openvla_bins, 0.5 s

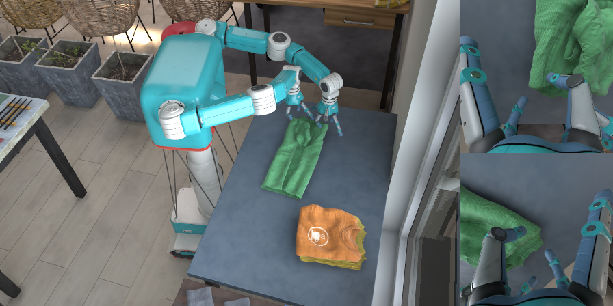R 283 -176 1896, 16 67 72, 60 -65 47, 46, tips 0 -29 123, 96 0 109, 0 29 123, -93 0 111. L 407 -130 1835, 7 65 75, -87 41 -28, 46, tips 0 30 123, 96 0 108, 0 -30 123, -93 0 111. Base. Camera 1369, -12 -66 -74

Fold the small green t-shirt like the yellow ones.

130 135 135 128 127 127 92 128 128 128 128 128 128 128 128 128 128 128 128 129 135 136 128 128 128 93 128 128 128 128 128 128 128 128 128 128 128 128 128 128 128
